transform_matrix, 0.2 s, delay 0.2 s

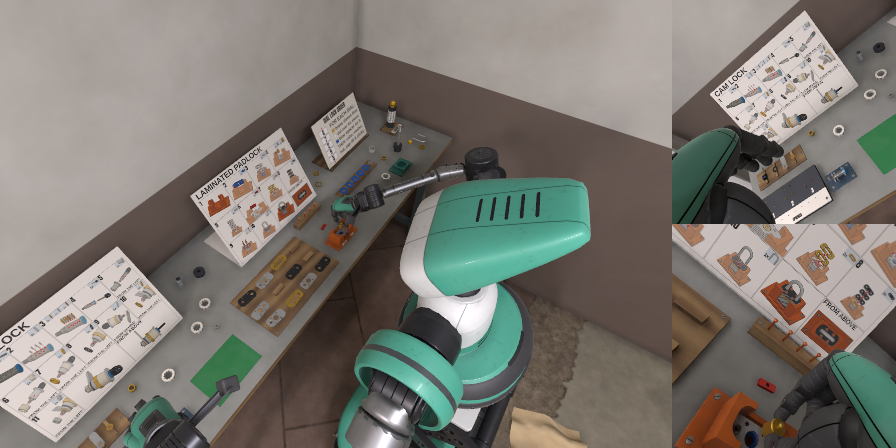R 500 -258 74, 3 -1 -100, 100 0 3, 3, tips 15 34 125, 15 60 126, 7 44 67, -10 41 60, -22 40 54. L 328 498 381, 0 0 -100, -100 0 0, 96, tips 15 12 123, 21 -106 124, 4 -106 125, -13 -107 122, -28 -104 102. Base. Camera 12 469 1127, 37 -52 -77, -82 -57 0
right matrix: -0.001 0.999 0.034 0.500 1.000 0.002 -0.015 -0.258 -0.015 0.034 -0.999 0.074; gripper: 0.003; thumb: 0.015 0.034 0.125; index: 0.015 0.060 0.126; middle: 0.007 0.044 0.067; ring: -0.010 0.041 0.060; little: -0.022 0.040 0.054
left matrix: -0.001 -1.000 0.000 0.328 -1.000 0.001 0.001 0.498 -0.001 0.000 -1.000 0.381; gripper: 0.096; thumb: 0.015 0.012 0.123; index: 0.021 -0.106 0.124; middle: 0.004 -0.106 0.125; ring: -0.013 -0.107 0.122; little: -0.028 -0.104 0.102
base: 0.000 0.000 0.000

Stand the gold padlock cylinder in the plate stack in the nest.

right matrix: 0.000 0.999 0.035 0.500 1.000 0.000 -0.014 -0.258 -0.014 0.035 -0.999 0.055; gripper: 0.000; thumb: 0.016 0.043 0.122; index: 0.017 0.051 0.124; middle: 0.007 0.044 0.066; little: -0.021 0.040 0.054
left matrix: -0.001 -1.000 -0.001 0.328 -1.000 0.001 0.001 0.498 -0.001 0.001 -1.000 0.381
